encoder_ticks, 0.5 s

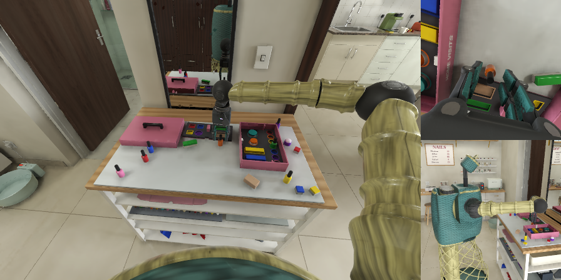R joints 101 41 76 103 97 81 -106, 742 -134 78, -1 0 -100, 22 98 0, 46. Torso joints 583. Base. Head -7 43. Camera 133 -10 617, 73 -9 -68, -12 -99 0
3195,2509,2909,3223,3148,2972,842,46,583,0,0,2048,1970,2534

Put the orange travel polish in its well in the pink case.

3196,2510,2909,3224,3148,2972,842,7,583,0,0,2048,1971,2534
